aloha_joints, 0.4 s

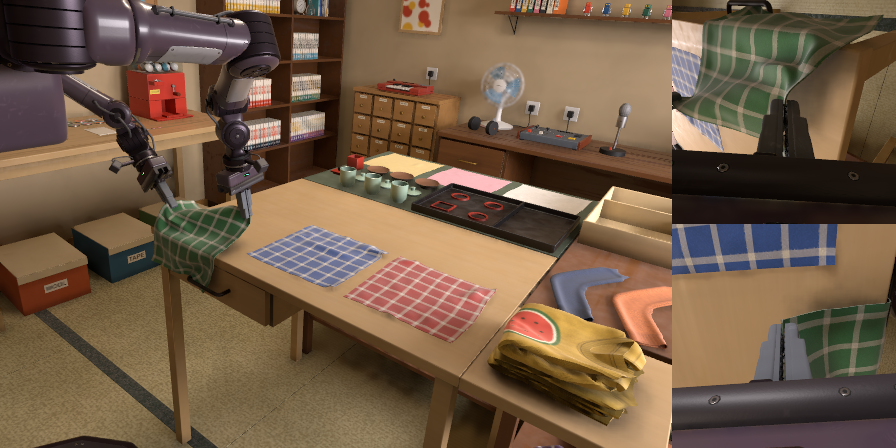R joints 88 10 -119 72 -60 -2 64, 555 -60 865, 15 -5 -99, -99 -1 -15, 2. L joints 72 50 -110 80 -29 30 -60, 502 169 838, 3 -69 -73, 10 72 -68, 2. Torso joints 798. Base. Camera -244 -889 1332, 76 52 -39, 59 -81 6
[1.253, 0.877, -1.928, 1.390, -0.500, 0.530, -1.040, 0.02, 1.538, 0.174, -2.070, 1.254, -1.053, -0.038, 1.110, 0.02, 0.798, 0.000, 0.000, 0.000]

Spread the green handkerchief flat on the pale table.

[1.239, 0.829, -1.907, 1.309, -0.541, 0.582, -0.954, 0.00, 1.514, 0.140, -2.079, 1.164, -1.042, -0.009, 1.068, 0.00, 0.798, 0.000, 0.000, 0.000]
